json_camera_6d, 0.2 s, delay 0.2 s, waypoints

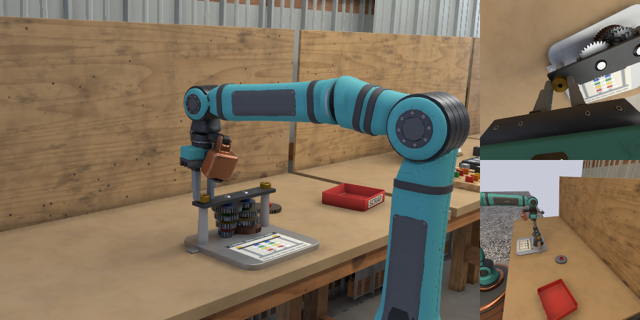R -89 84 1513, -4 98 20, 83 -8 56, 28. Camera 525, 3 -98 -20
{"arm": {"position": [-0.089, 0.084, 1.513], "rotation": [-0.562, -0.186, 0.806, 0.826, -0.082, 0.557], "gripper": 0.028}}

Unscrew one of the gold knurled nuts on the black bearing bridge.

{"arm": {"position": [-0.088, 0.084, 1.511], "rotation": [-0.594, -0.181, 0.784, 0.804, -0.090, 0.588], "gripper": 0.038}}
